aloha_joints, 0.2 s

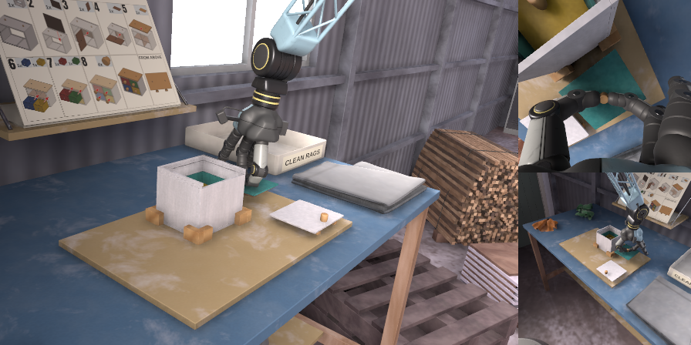R joints -1 59 0 82 14 35 16, 853 48 865, 8 14 -99, 90 -45 1, 9, tips 0 -18 156, 30 111 168, 0 14 159, -30 108 170. Torso joints 611. Camera 131 775 1246, 65 -69 -33, -70 -70 10
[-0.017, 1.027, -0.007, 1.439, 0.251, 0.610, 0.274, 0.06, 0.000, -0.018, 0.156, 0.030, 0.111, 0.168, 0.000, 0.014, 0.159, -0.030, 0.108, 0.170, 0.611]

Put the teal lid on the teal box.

[-0.022, 0.947, -0.012, 1.456, 0.237, 0.675, 0.274, 0.00, 0.000, -0.007, 0.151, 0.030, 0.103, 0.173, 0.000, -0.005, 0.148, -0.030, 0.109, 0.170, 0.611]
